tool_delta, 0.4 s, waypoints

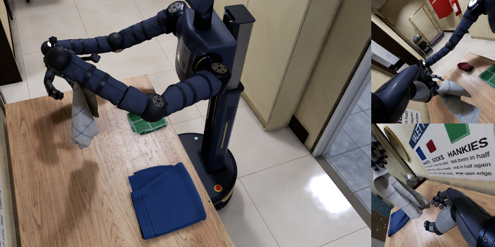R -424 1034 1094, 78 37 -50, -54 -1 -84, 48, tips 15 15 124, 21 78 125, 4 78 125, -13 79 121, -27 81 109. L -341 848 976, -4 99 17, 21 17 -96, 0, tips 12 -40 124, 22 -49 125, 2 -49 126, -12 -47 121, -27 -48 109. Base. Camera 2046, 5 74 67, 100 -6 0

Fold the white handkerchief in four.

R499498501489500505490t500509500i500495500m500497500r500497500l500497500 L499502500501497480500t507468484i496519491m503510495r500500500l500500500 B500500500
